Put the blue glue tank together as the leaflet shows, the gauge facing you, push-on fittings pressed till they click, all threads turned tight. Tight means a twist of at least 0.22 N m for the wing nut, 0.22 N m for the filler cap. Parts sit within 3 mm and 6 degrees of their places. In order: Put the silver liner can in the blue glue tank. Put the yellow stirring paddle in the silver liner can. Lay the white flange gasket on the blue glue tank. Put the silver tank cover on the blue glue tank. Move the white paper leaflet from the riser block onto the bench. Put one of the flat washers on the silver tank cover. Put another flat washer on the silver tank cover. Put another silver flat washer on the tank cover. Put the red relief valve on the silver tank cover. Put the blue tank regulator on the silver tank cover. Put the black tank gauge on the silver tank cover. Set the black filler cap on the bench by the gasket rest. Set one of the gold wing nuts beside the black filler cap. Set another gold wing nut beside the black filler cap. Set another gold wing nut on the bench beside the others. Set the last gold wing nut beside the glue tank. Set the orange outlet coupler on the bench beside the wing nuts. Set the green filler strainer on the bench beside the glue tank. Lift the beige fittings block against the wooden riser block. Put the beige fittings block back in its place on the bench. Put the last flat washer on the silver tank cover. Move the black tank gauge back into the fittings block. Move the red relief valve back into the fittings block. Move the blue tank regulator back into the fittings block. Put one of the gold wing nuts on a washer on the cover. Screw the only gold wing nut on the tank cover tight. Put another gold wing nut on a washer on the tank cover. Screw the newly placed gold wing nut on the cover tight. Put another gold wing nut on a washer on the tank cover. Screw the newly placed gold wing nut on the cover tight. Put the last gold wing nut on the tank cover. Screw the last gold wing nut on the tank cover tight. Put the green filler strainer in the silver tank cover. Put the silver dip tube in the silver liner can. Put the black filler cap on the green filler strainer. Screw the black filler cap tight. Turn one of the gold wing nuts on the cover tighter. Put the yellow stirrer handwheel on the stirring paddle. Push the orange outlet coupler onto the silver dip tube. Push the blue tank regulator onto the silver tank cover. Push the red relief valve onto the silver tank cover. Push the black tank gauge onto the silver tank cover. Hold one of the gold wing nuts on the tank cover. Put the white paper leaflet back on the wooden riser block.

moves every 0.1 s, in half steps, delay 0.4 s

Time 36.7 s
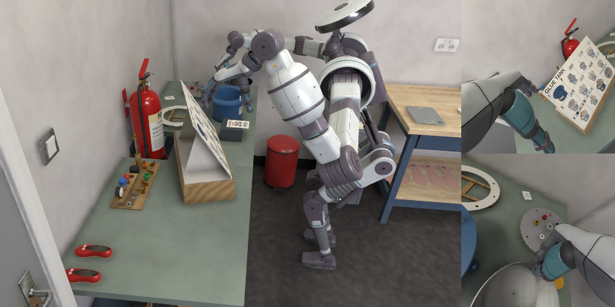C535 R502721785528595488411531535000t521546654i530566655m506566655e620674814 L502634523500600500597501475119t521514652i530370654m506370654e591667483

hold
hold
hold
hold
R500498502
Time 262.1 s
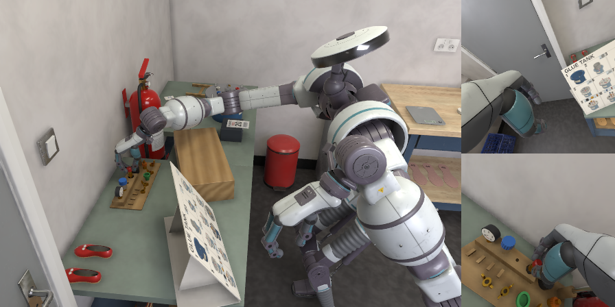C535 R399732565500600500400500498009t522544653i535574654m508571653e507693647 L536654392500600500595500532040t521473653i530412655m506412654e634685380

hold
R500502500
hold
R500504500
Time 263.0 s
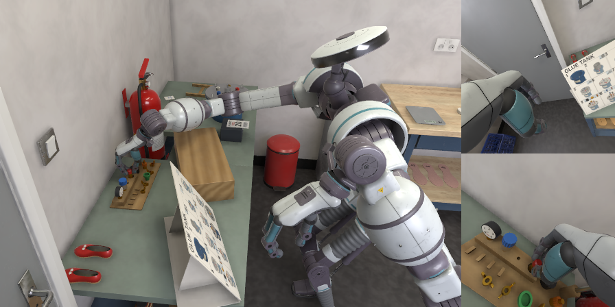C535 R399735565500600500400500498009t522544653i535574654m508572653e507694647 L536654392500600500595500532040t521473653i530412655m506412654e634685380

hold
R502500499
hold
R498502501
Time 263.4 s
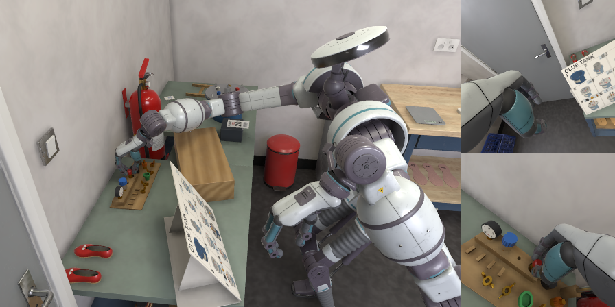C535 R399735565500600500400500498009t522544653i535574654m508572653e507695647 L536654392500600500595500532040t521473653i530412655m506412654e634685380

hold
R497500504
R497500504
hold
R498500501
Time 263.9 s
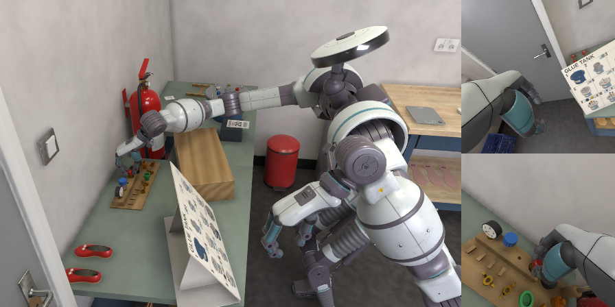C535 R399735565500600500400500498009t522544653i535574654m508572653e507695647 L536654392500600500595500532040t521473653i530412655m506412654e634685380

hold
hold
hold
R500498500501500502500
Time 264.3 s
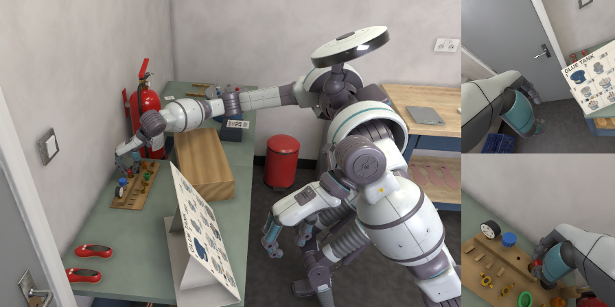C535 R399735565500600500400500498009t522544653i535574654m508571653e507695647 L536654392500600500595500532040t521473653i530412655m506412654e634685380

hold
hold
Rt506531487m501494497
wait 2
R501500497504500503500
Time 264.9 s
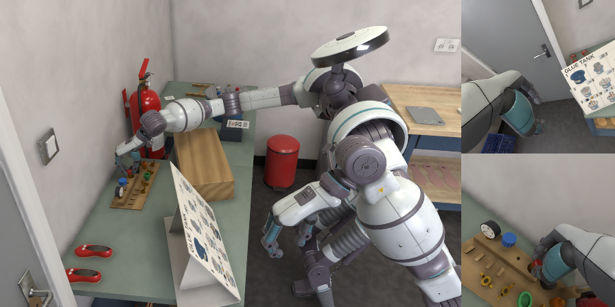C535 R399735565500600501400500498009t522544653i535574654m508571654e507695647 L536654392500600500595500532040t521473653i530412655m506412654e634685380

R503498496507500505500
hold
hold
hold
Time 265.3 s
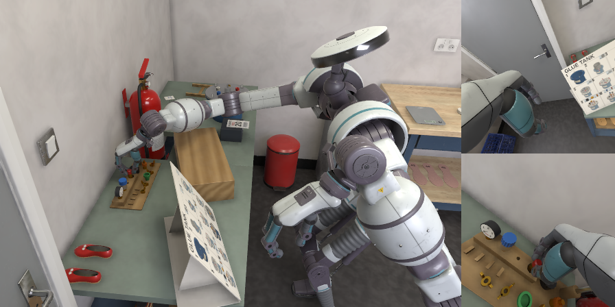C535 R399735565500600501400500498010t522544653i535574654m509572654e507695647 L536654392500600500595500532040t521473653i530412655m506412654e634685380

hold
hold
R502500499502500504500
R501500497506500506500
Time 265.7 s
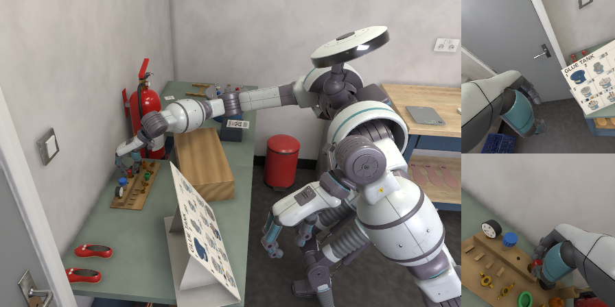C535 R399735565497600504400497498010t522544653i535574654m509572654e507694647 L536654392500600500595500532040t521473653i530412655m506412654e634685380

hold
R500498500
hold
hold
hold
